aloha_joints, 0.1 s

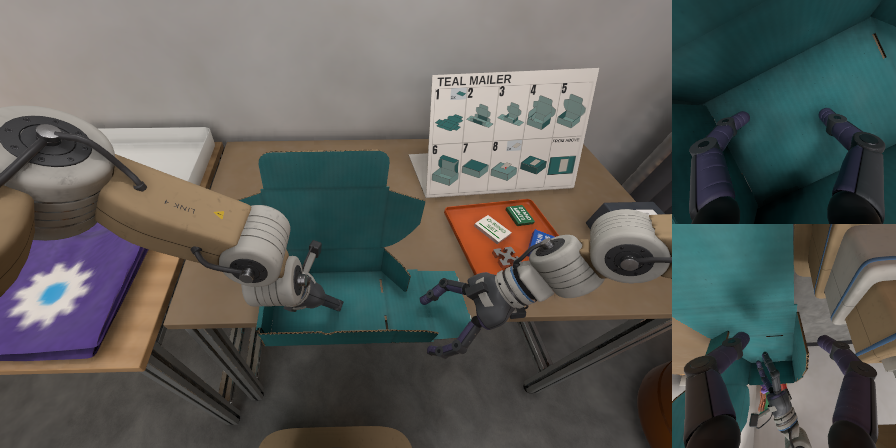R joints 83 52 -120 108 -26 9 -33, 324 -182 46, -1 62 -78, -99 8 7, 81, tips 0 -49 146, 0 48 147. L joints 88 -1 -125 95 -47 -29 -112, 400 36 18, 38 -17 -91, -41 -91 -1, 82, tips 0 50 146, 0 -49 146. Torso joints 533. Base. Head -1 49. Camera 94 -4 599, 65 -1 -76, -2 -100 0
[1.535, -0.019, -2.174, 1.654, -0.820, -0.505, -1.954, 0.65, 0.000, 0.050, 0.146, 0.000, -0.049, 0.146, 1.442, 0.915, -2.094, 1.885, -0.461, 0.163, -0.583, 0.64, 0.000, -0.049, 0.146, 0.000, 0.048, 0.147, 0.533, 0.000, 0.000, 0.000, -0.022, 0.861]

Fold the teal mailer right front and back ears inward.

[1.518, -0.022, -2.185, 1.631, -0.803, -0.501, -1.971, 0.67, 0.000, 0.050, 0.146, 0.000, -0.049, 0.147, 1.431, 0.849, -2.060, 1.783, -0.475, 0.216, -0.500, 0.65, 0.000, -0.050, 0.146, 0.000, 0.049, 0.147, 0.532, 0.000, 0.000, 0.000, -0.022, 0.861]
